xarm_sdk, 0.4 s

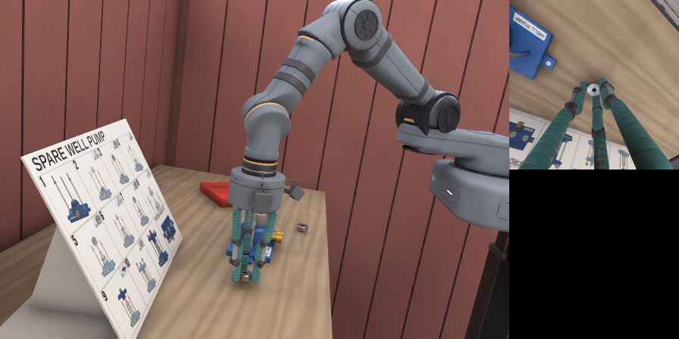R 540 252 27, 0 0 -100, -98 22 0, 28. Base. Camera 461 1018 410, 11 -97 -23, -98 -14 13
arm.set_servo_cartesian([540.3, 252.0, 27.4, 179.9, 0.0, -102.6])
arm.set_gripper_position(188)
base.move(0.0, 0.0, 0.0)

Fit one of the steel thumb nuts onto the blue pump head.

arm.set_servo_cartesian([539.6, 251.0, 99.3, 179.9, 0.0, -89.9])
arm.set_gripper_position(155)
